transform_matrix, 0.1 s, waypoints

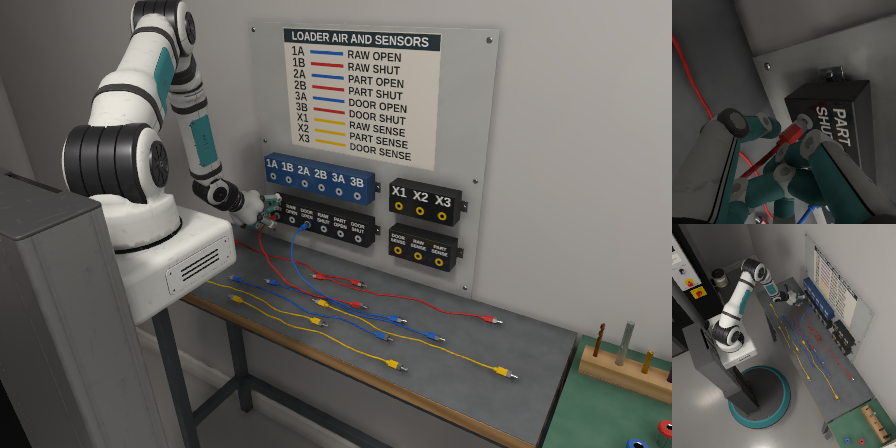R 628 259 997, 74 0 -67, 20 -95 23, 26, tips 0 -18 145, -13 4 120, 15 22 108, -10 15 147, 20 7 92. Base. Camera -322 -642 1646, 73 51 -46, 56 -83 -4
matrix: 0.638 0.204 0.742 0.628 0.310 -0.951 -0.005 0.259 0.705 0.233 -0.670 0.997; gripper: 0.026; thumb: 0.000 -0.018 0.145; index: -0.013 0.004 0.120; middle: 0.015 0.022 0.108; ring: -0.010 0.015 0.147; little: 0.020 0.007 0.092
base: 0.000 0.000 0.000

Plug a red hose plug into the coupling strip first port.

matrix: 0.638 0.205 0.742 0.628 0.311 -0.950 -0.005 0.259 0.704 0.234 -0.670 0.997; gripper: 0.018; thumb: 0.000 -0.009 0.146; index: -0.014 0.004 0.118; middle: 0.016 0.022 0.108; ring: -0.005 0.008 0.146; little: 0.020 0.007 0.093
base: 0.000 0.000 -0.001
